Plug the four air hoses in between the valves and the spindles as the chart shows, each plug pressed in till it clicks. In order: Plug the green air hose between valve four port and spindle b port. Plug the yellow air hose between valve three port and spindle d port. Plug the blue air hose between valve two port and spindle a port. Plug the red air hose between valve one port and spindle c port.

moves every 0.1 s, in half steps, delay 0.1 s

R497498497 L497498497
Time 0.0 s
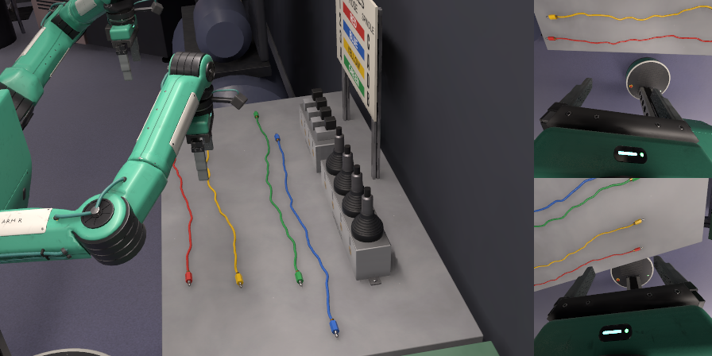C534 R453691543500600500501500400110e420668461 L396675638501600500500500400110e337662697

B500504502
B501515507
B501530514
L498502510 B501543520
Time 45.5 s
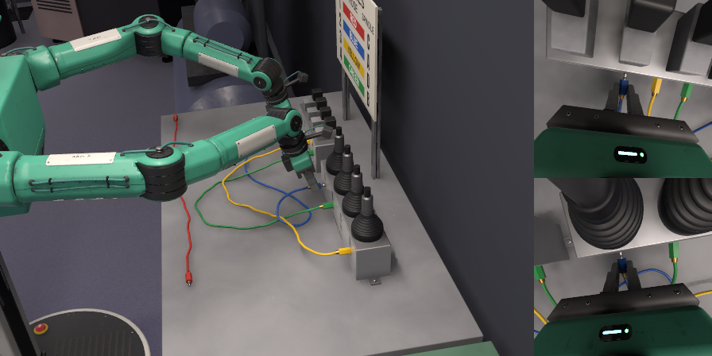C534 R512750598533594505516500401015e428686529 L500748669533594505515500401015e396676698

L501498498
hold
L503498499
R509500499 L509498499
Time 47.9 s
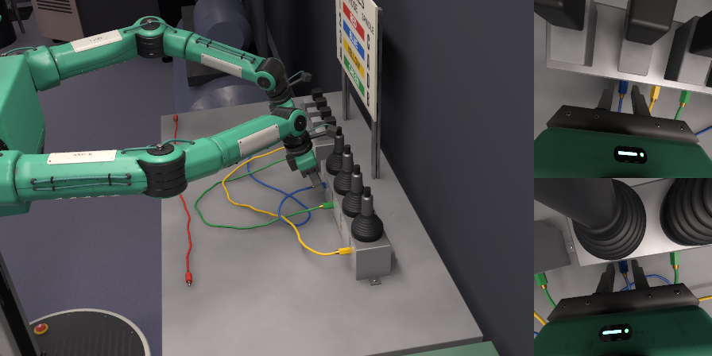C534 R515750599533594505516500401032e428686532 L503749669534594505515500401032e397676696

hold
R497498497
R495494496 L496496499
R489482496 L488482498
R479466494 L478466496
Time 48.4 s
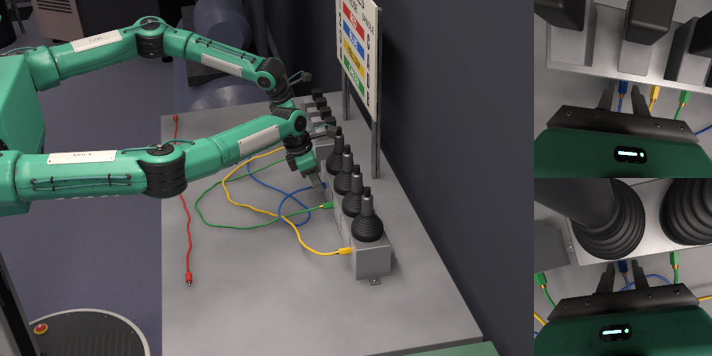C534 R514750598533594505515500401032e428686532 L503748669534594505515500401032e397676696

R463446490501504498500 L462446498500496500500
R450436479501508498500 L445436505500490500500
R438444461500520500500 L428444520500480500500e462454548
R431462446500530500500 L414464534499470502500e454458553
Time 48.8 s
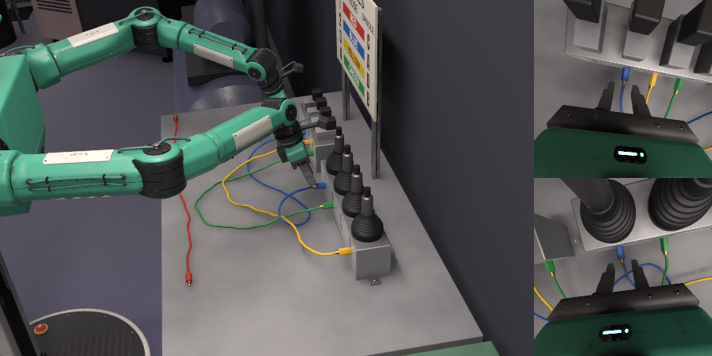C534 R508741597534594504513500401032e429680523 L496739669534594506518500402032e392670703

R429480439497536501500 L413480544499462502500
R431488439499538502500 L414488546501460503500
R436494439500538500500 L416494547502460501500
R438496438500538500500 L418498548500462500500
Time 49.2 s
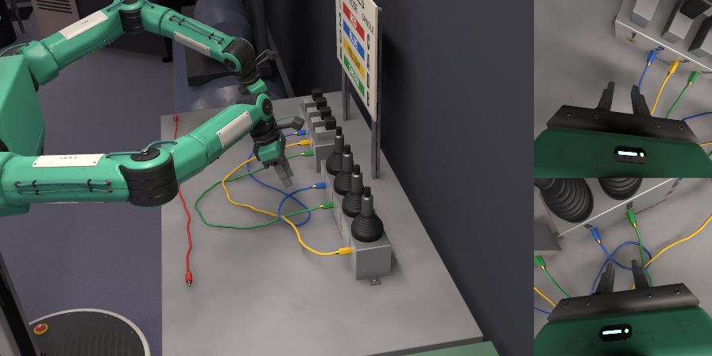C534 R494736585534594496489500401032e427675507 L478734677531594514541500409032e381662715

R438498438499538502500 L420498546500462500500e455490539
R437498440499538502500 L420500546499460502500e454490536
R437500440497538501500 L418498546501460503500e455494534
R437500440498538499500 L418500546501462503500e456498532
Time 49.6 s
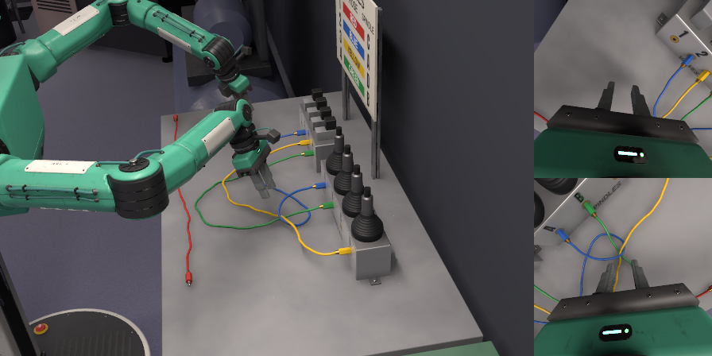C534 R481735573532594488463500407032e425673495 L462734687527594522565500424032e370659724

R439500440500538500500 L420500546502462501500
R439502440500540500500 L421500545500462500500
R439502440499540502500 L419502544499460502500
R437504440499538502500e480498456 L418504546499460502500
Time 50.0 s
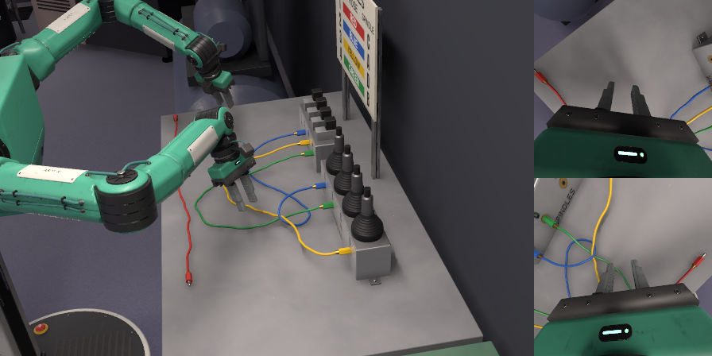C534 R469736561528594479439500420032e421672485 L445734697519594529583500444032e359660732

R437504440499538502500 L418504546502462501500
R437506442500538500500 L421504545502462501500
R437510442500538500500 L420506542502462501500e449510521
R437512442498538499500 L419510544499462502500
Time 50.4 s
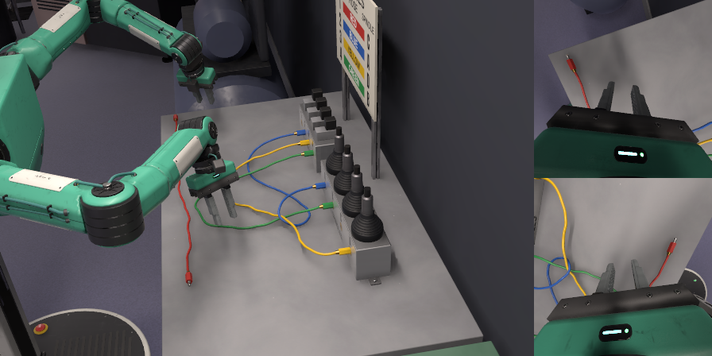C534 R456737549521594473420500440032e416672476 L429736707511594533595500470032e347662739

R439514442497538501500 L419512544499462502500
R438514444499536502500 L419516544500462500500
R442516446500534500500 L425518540502464501500
R447516450500532500500 L431516536502466501500
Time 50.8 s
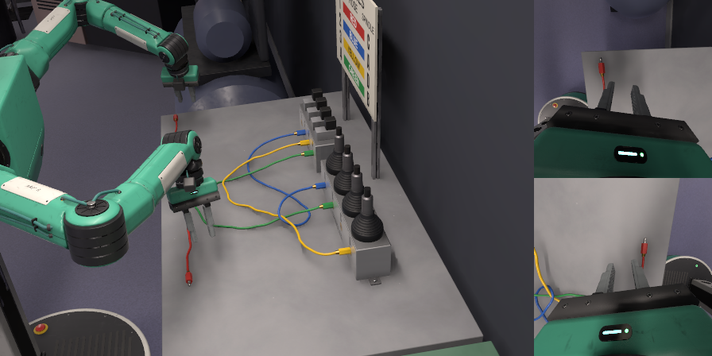C534 R443740537512594468407500463032e410675466 L412739716501594534600500497032e333666744

R457514460499526502500e478502472 L447510527502474501500
R470510473499518502500e486500482 L462506520500482500500
R483504487 L481502510
R493500495500502500500
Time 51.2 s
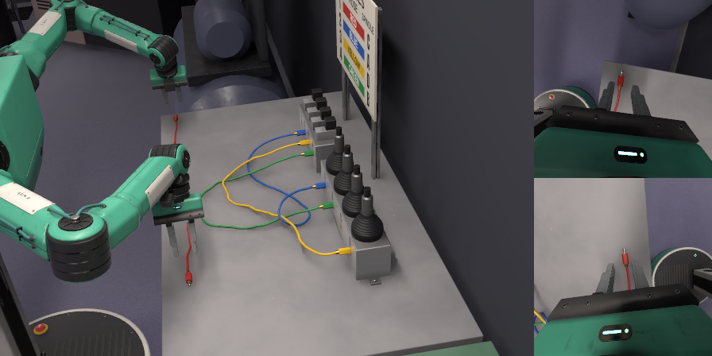C534 R434743529506594466402500482032e405676459 L401741722495594534599500516032e322671746

hold
L498498499
R498502499 L496500499
R498510499 L496510499
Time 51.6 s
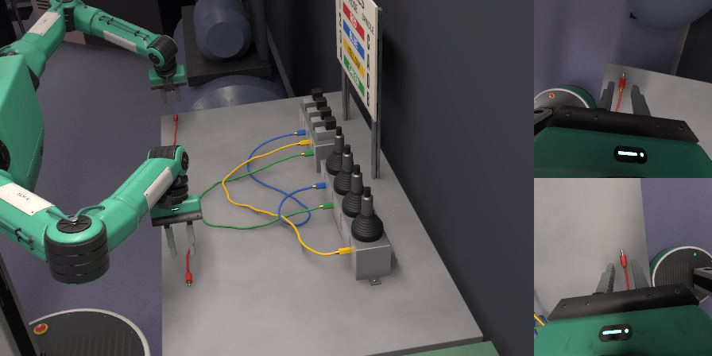C534 R434743528506594466402500483032e405676459 L400742723494594534599500517032e322671746

R499524497 L499522497
R501540498 L501538498
R501550498 L501550498500498500500
R501552498 L501552498e522520498
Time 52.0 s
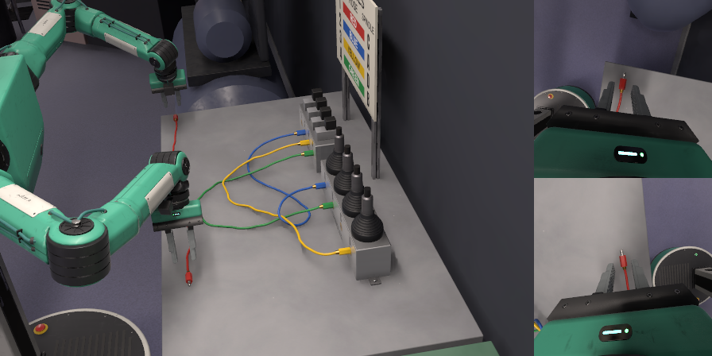C534 R434748528506594466402500482032e405679459 L400747723494594534599500517032e323672746

R501548498 L499546497
R501538498 L499538497500500500500
R498530499 L499528497
R498516499501498498500 L499514497
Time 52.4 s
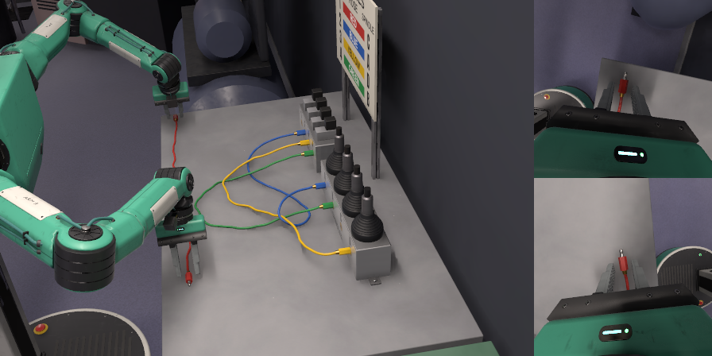C534 R434758528506594466402499482032e406683460 L401757723493594534598500518032e326675746

hold
hold
hold
R498500499502500501469 L498500499500500500468
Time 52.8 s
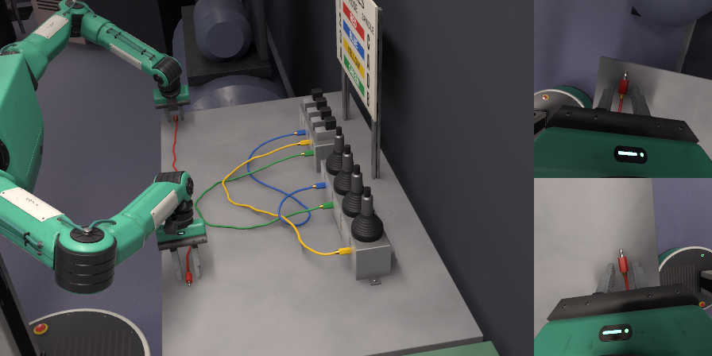C534 R435760528507594466402500482031e406684460 L401759722494594534598500518032e327675746

hold
R499500497500500500500
hold
hold
hold
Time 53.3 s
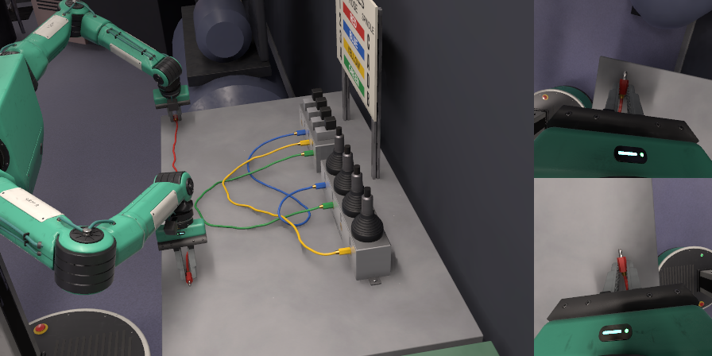C534 R434760528506594466402500481015e406684460 L401759723494594534598500518015e327675746

R500486500 L501484498500502500500
R504468500500498500500 L503468497500504500500
R512446502500492500500 L513446494500508500500
R520432503500488500500 L521432489502512501500
R531438508500482500500 L539436483500518500500
